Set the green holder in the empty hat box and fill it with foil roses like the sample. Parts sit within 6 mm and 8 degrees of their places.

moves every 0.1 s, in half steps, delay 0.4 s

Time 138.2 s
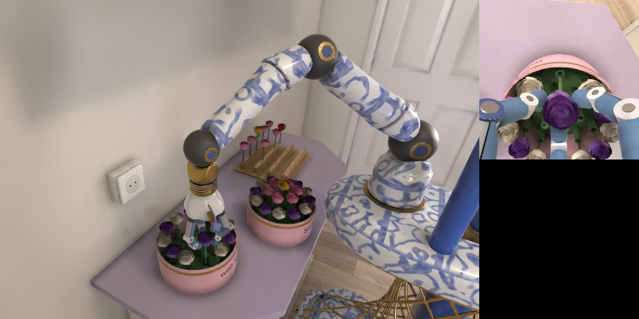C531 R484639384500600500401500516029t500478647i520512646m482510646e543538423

R501520498t500499500i500500499m499500500e494510498
Rt500499500i501501500m499500500
Rt500498500i501501500m498501500
Rt500497500i502501500m498501500
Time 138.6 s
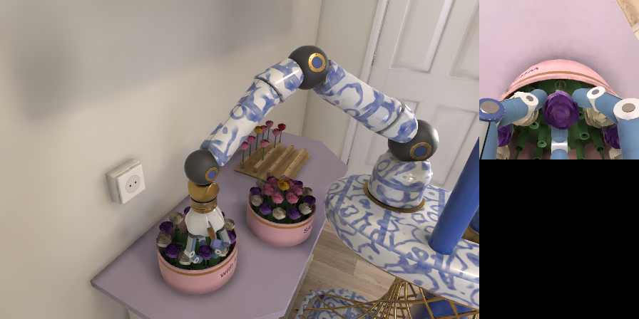C531 R483650384500600500401500516029t500477647i521512646m482511646e539544423

Rt500494500i505503500m495503500
R500500500m495503500
R500496500i503502500
R500476500
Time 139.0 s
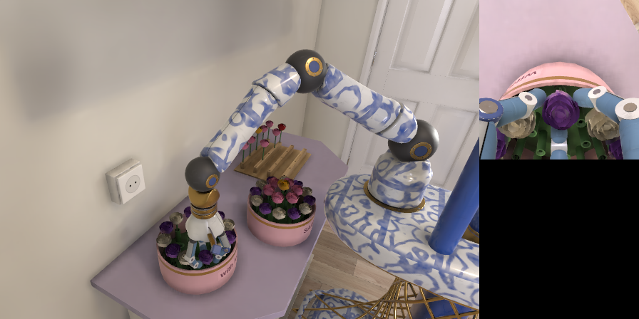C531 R484653384500600500401500516032t500476647i522513646m480511646e538546422

R502454505
R507446531
R510450562
R514460589
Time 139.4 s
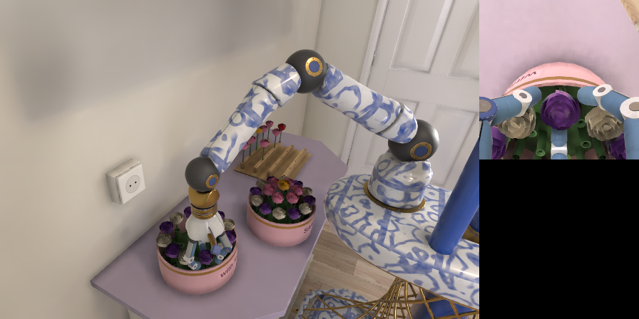C531 R484653383500600500401500516043t500470647i526515646m476514646e539545422

R517472604m499500500
R518482612
R519488615e536480566
R521492616
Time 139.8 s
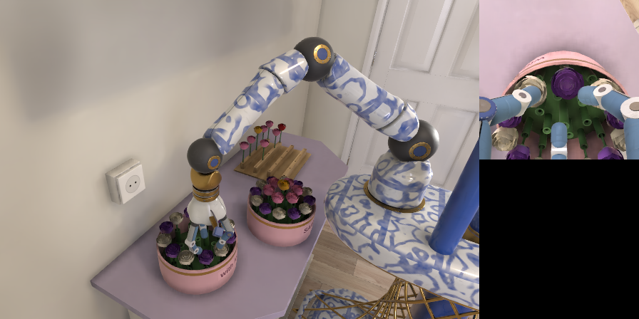C531 R485643390500600500401500516044t500470647i526515646m475515646e543538427

R519494615
R519498615
R519500615
R520500613
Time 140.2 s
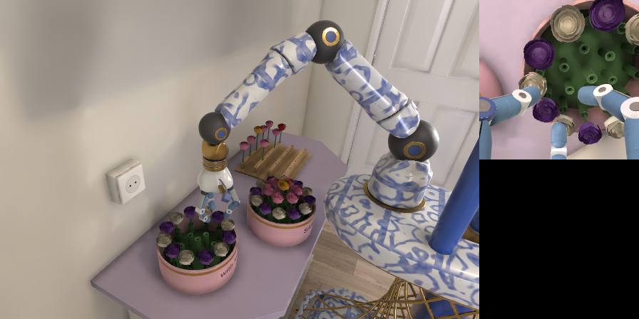C531 R489638412500600500401500516044t500470647i526515646m474515646e551532440

R520500613
R519502615502500501500e531508553
R521504616
R521506616
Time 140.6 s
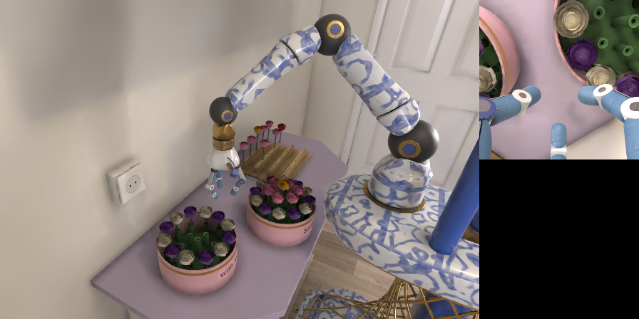C531 R493638437500600500401500516044t500470647i526515646m474515647e559530451

R520506613
R520506613
R520506613
R520508613
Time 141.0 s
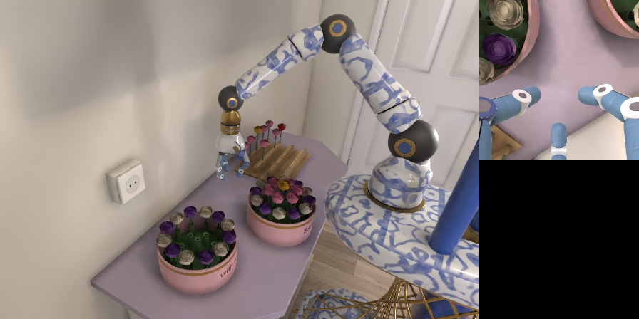C531 R498638461500600500401500516044t500470647i526515646m474515647e565531462

R519508615
R520510613e518540546
R520510613
R520510613
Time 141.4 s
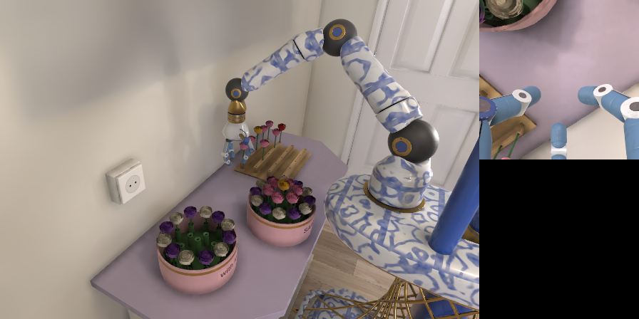C531 R502640485500600500401500516044t500470647i526515646m474515647e570535471

R519510609502498501500
R517508588
R513506565
R506504535i500499500
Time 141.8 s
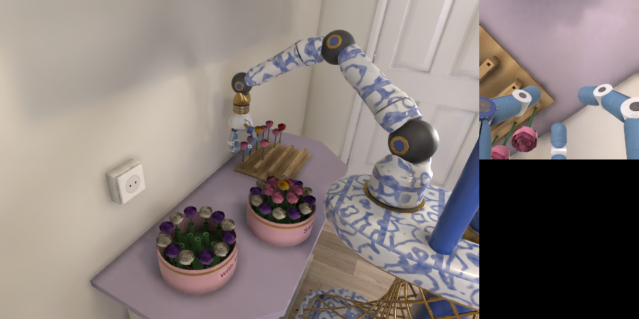C531 R507641509500600499401500516044t500470647i526515646m474515647e573544481

hold
hold
hold
R500498500
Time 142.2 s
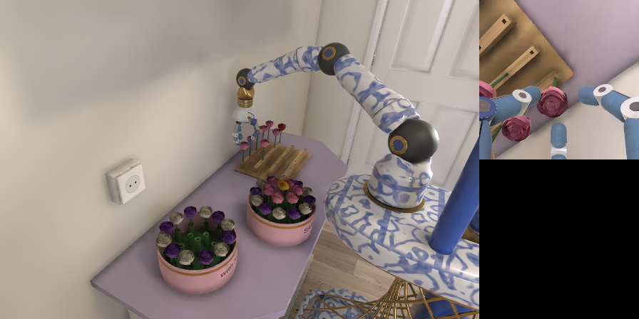C531 R510643527500600499401500515044t500470647i526516646m474515647e574553487

R500502500
R499514502
R499528504
R499532504
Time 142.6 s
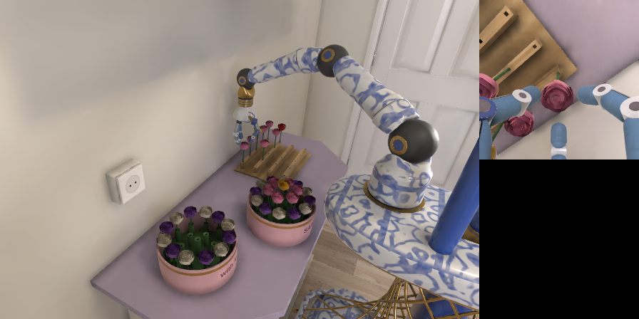C531 R511644530500600500401500515044t500470647i526515646m474515647e574554487

R498528499t500504499i498499500m502499500
R501520498t500506499i493497500m504498500
R500512500i492496500m504498500
Rt500505500i496498500m504498500
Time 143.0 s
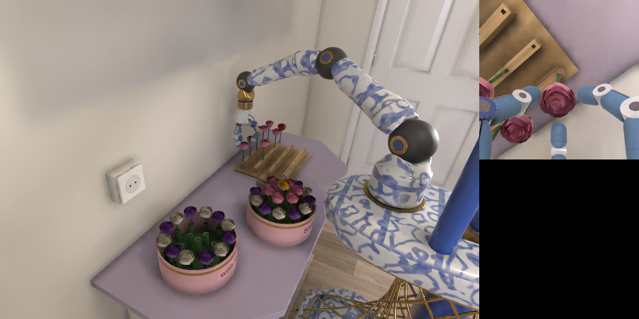C531 R511647530500600500401500515044t500470647i526515646m474515647e573556487

Rt500504500i496498500m504498500
Rt500499500i499499500m501500500
Rt500503499i494497498m505497498
R500498500t500503498i494496497m506497497
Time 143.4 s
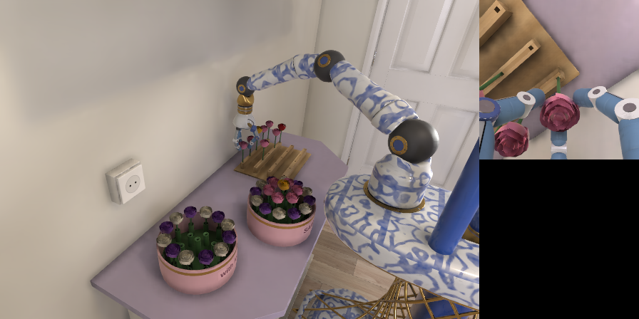C531 R510651530500600500401500515034t500475646i521512646m477513647e572558488

R500482500t500505498i494497497
R500464500
R501442498t500504499
R498428488m505497499
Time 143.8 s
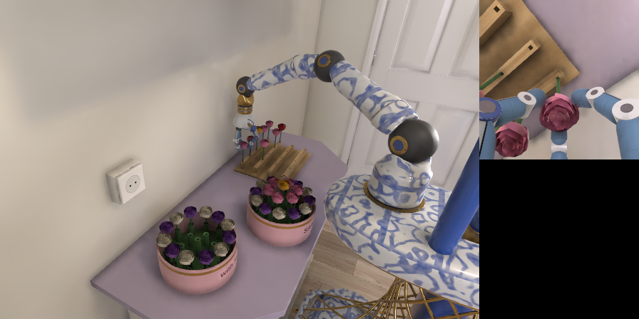C531 R510651530500600500401500515032t500476646i520511647m478512647e572558488

R489430461e511454483
R480440432
R474454412
R473462401498498499500
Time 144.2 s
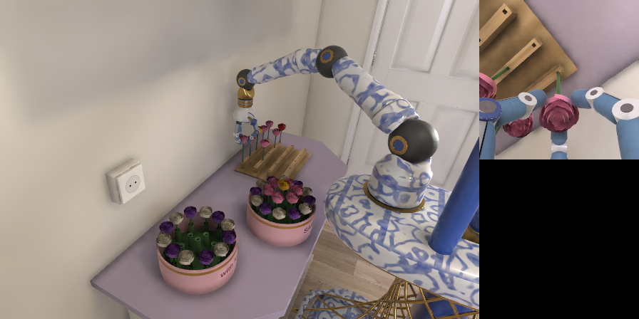C531 R511644530500600500401500515031t500477646i519511646m479512646e573554487

R470466396
R470470391
R470474391498498499500
R469478393
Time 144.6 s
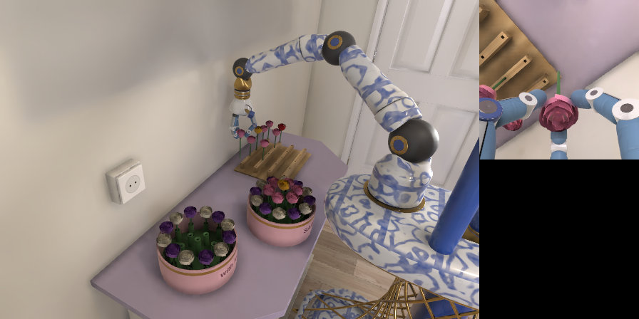C531 R506631515500600501401500515030t500477646i519511646m479512647e575543481

R469478393498498499500e486478464
R470480391
R470482391498498499500
R470484391499498502500
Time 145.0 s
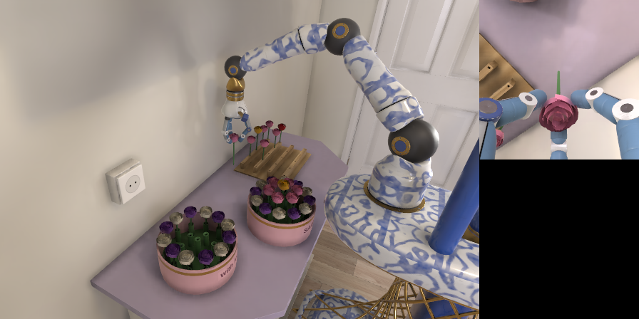C531 R500625492500600500401500513030t500477646i519511646m479512646e572534472

R470486391499496502500
R470486391
R470488391498498499500
R470490391e468506461
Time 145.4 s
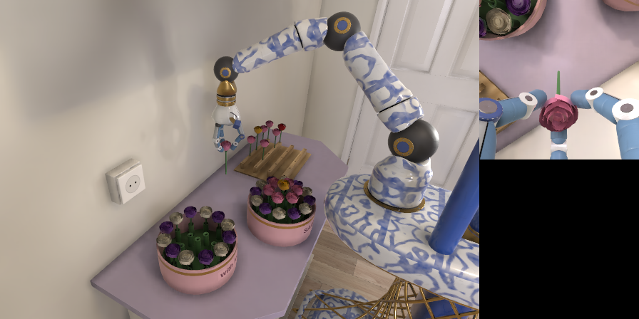C531 R494621473500600500401500512030t500477646i519511646m479512646e568530464

R470494391498498499500e465512463
R470496391500498500500i496497499e463512457
R471498389500498500500e461514452
R471500389e462518450
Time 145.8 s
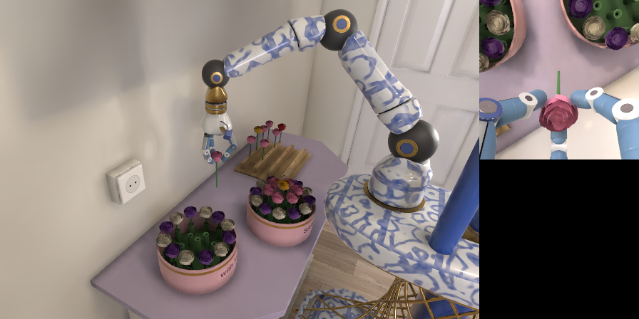C531 R486618447500600500401500510030t500477646i519511646m479512646e563528454

R470504391499498502500
R469510393
R470518396500498500500
R474528404
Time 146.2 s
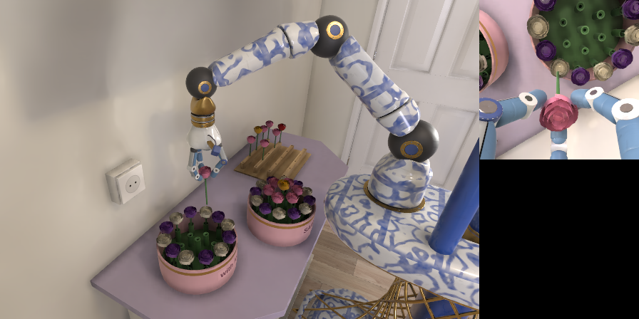C531 R479617424500600500400500509030t500477646i520511646m480512646e555530445

R482540432
R491542464
R496526488
R499510497
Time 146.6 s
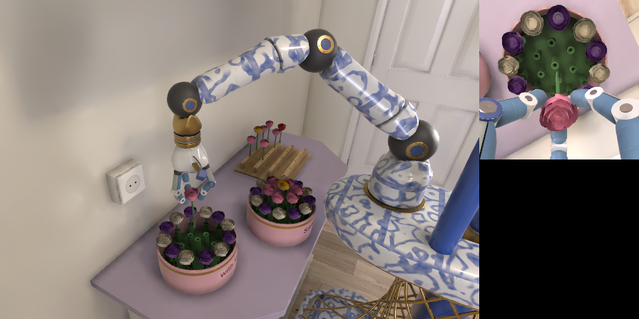C531 R473620401500600500400500508030t500477646i520511646m480512646e546536433

hold
hold
R499520502
R497544501
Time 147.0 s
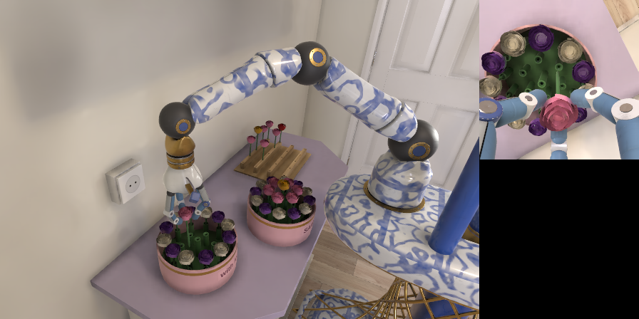C531 R470627394500600500400500508030t500477646i520511646m480512646e541542426

R496556500
R500556500e486528507
R504558501e488526508
R506556502t500503499m503498499
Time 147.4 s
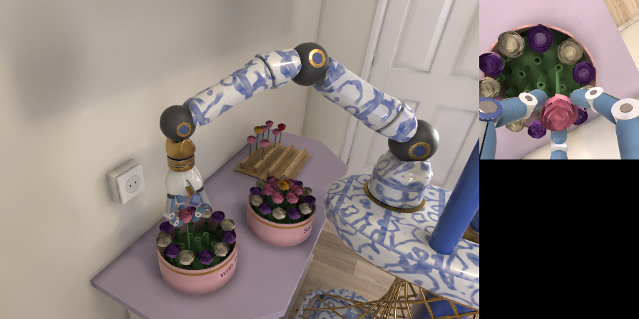C531 R471630394500600500400500508030t500477646i520511646m480512646e541543427

R504540500t500501500i499499500m501499500
R503520499t500499500i501500500m499500500
R500506500t500499500i501501500m499501500
Rt500498500i502501500m498501500
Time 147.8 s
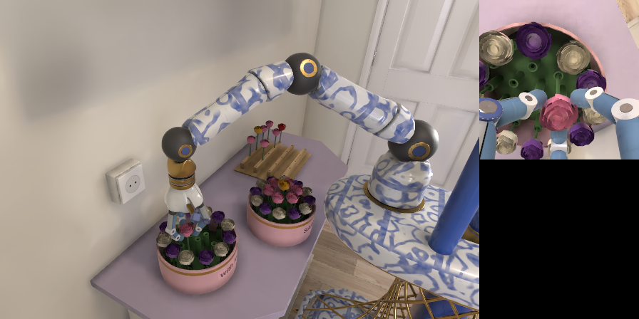C531 R470641394500600500400500508030t500477646i520511646m480511646e538548427

Rt500498500i502502500m498502500
Rt500495500i505503500m496502500
Rt500496500
hold
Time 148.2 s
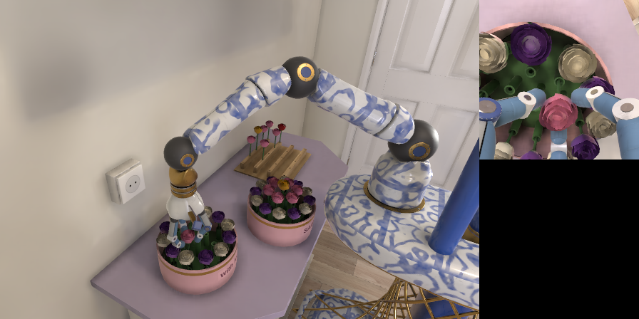C531 R471647394500600500400500508033t500475646i521511647m478512647e536551427

R499486502m499501500
R501464503i501501500
R508448518
R515448545
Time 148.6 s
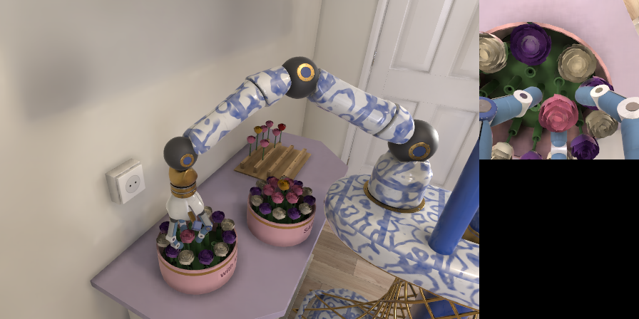C531 R471647394500600500400500508042t500471647i525514647m475514647e536551427

R521458573
R527472595
R533482606e540466567
R534488610
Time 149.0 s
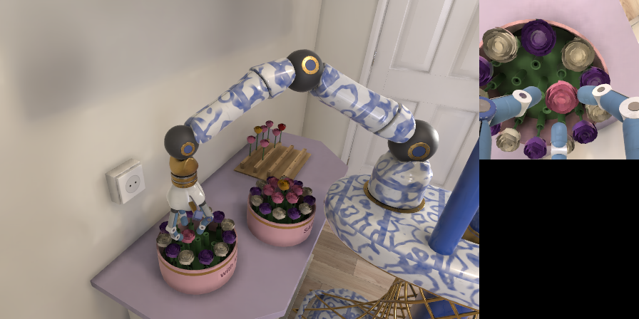C531 R472639397500600500400500508043t500471647i526515647m474515647e538547428

R532494609
R532500609
R532500609500498500500
R534502610
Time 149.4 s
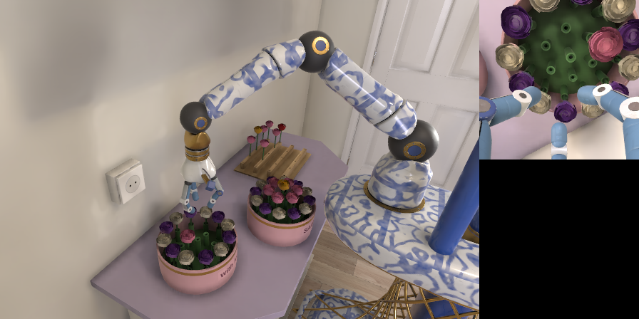C531 R478634417500600500400500508043t500471647i526515647m474515647e546538440

R535504608
R533506608e536500551
R533506608e535504553
R534506610
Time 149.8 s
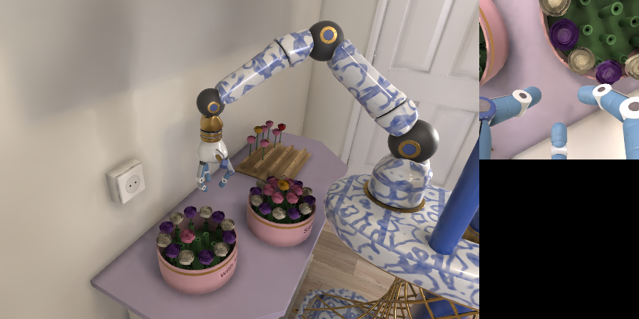C531 R485634440499600500400499507043t500471647i526515647m474515647e555534451

R534508610
R533508608
R533510608
R533510608
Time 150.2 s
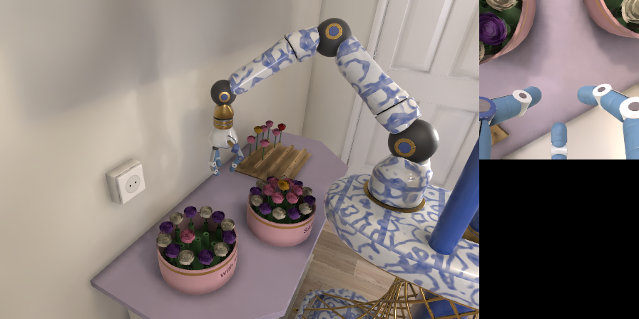C531 R492635463500600499400500507043t500471647i526515647m474515647e563533462

R535510608
R534510610e528530543
R533512608
R533514608
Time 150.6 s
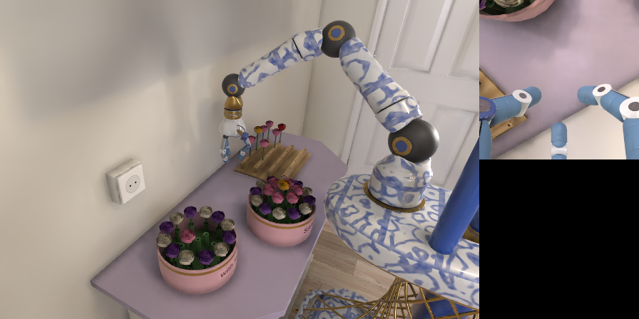C531 R500637485500600499400500507043t500471647i526515647m474515647e569536471

R533512608
R535512608502500501500
R533514608
R532514605
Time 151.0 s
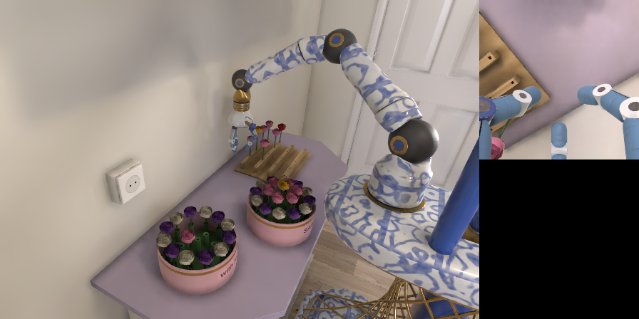C531 R507639508500600499400500507043t500471647i526515647m474515647e575542480

R528512593
R523510573
R513506544
R506502517
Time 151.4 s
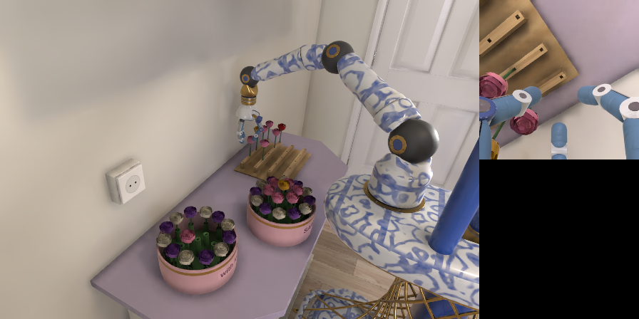C531 R514642531500600499400500507043t500471647i526515647m474515647e577551487

R501500503
hold
hold
hold
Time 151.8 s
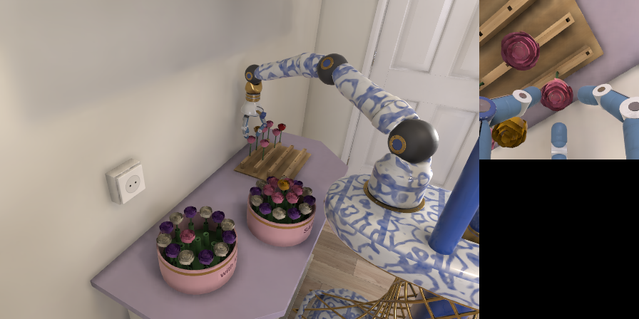C531 R519644544500600499400500507043t500471647i526515647m474515647e576561491

R500514500
R500528500
R501534498
R501528498t500503500i497499500m503498500
R500520500t500505500i496498500m505497500
